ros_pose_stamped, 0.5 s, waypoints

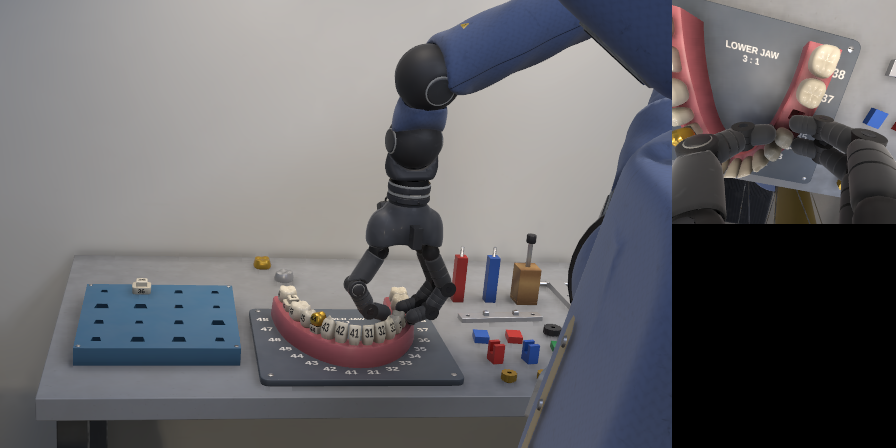R 405 -595 849, 1 0 -100, -82 -58 -1, 16, tips 0 -21 159, 15 15 159, -15 20 160. Base. Camera 94 777 1420, 27 -92 -30, -95 -31 7
pose: {position: {x: 0.4048, y: -0.5954, z: 0.8488}, orientation: {x: -0.889, y: 0.459, z: -0.005, w: 0.003}}
gripper: {position: 0.0161}
thumb: {thumb_x: 0.0000, thumb_y: -0.0211, thumb_z: 0.1589}
index: {index_x: 0.0152, index_y: 0.0151, index_z: 0.1588}
middle: {middle_x: -0.0152, middle_y: 0.0200, middle_z: 0.1605}
base: {forward: 0.0000, left: 0.0000, turn_left: 0.000}

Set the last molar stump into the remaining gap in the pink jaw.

pose: {position: {x: 0.4522, y: -0.5925, z: 0.8848}, orientation: {x: -0.848, y: 0.530, z: -0.008, w: 0.000}}
gripper: {position: 0.0291}
thumb: {thumb_x: 0.0000, thumb_y: -0.0271, thumb_z: 0.1589}
index: {index_x: 0.0152, index_y: 0.0241, index_z: 0.1599}
middle: {middle_x: -0.0152, middle_y: 0.0250, middle_z: 0.1605}
